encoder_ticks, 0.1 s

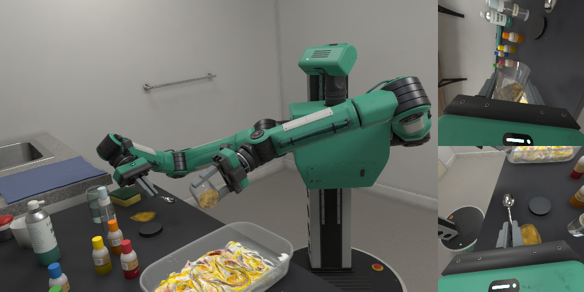R joints -33 69 66 94 -58 101 -61, 389 -611 62, 38 67 -64, 88 -48 1, 7. L joints 118 -20 -104 79 -133 36 -2, 529 -421 122, 56 -74 -37, -23 30 -93, 57. Torso joints 414. Camera 1289 -248 480, -94 -15 -29, -12 99 -10
1669,2835,2800,3113,1392,3199,1358,7,3395,1820,862,2943,533,2456,2027,57,414

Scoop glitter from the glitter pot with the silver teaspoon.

1666,2830,2827,3168,1364,3177,1442,0,3395,1821,862,2944,532,2456,2027,40,414
